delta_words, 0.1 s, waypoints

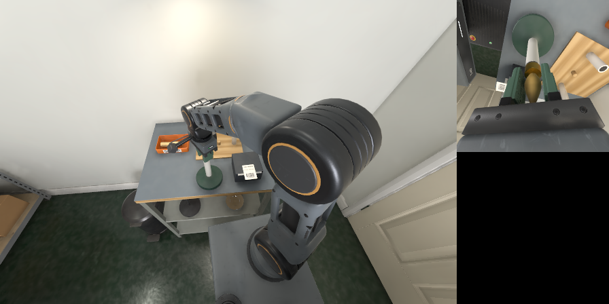R -86 474 366, 0 100 0, -63 0 78, 28. Base. Camera 652, 0 78 62, 100 0 0

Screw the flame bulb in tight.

R up 1 away 1 ccw 27 B500500500
